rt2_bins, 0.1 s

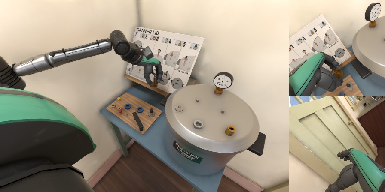R 365 -452 282, 96 22 -16, 23 -97 6, 96, tips 15 -12 123, 21 106 124, 4 106 125, -13 107 122, -28 104 102. L 480 307 272, -2 -14 -99, -99 14 0, 21, tips 16 -28 124, 23 -65 125, 6 -63 125, -10 -42 56, -22 -42 51. Base. Head 38 38. Camera 120 53 606, 55 48 -68, 61 -79 -7

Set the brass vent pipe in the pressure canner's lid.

0 128 128 128 128 128 128 0 128 128 128 128 128 128 128 128 128 128 128 128 128 128 128 125 120 134 128 128 114 238 128 128 128 128 128 128 128 128 128 128 128 128 128 128 128 128 128 128 128 128
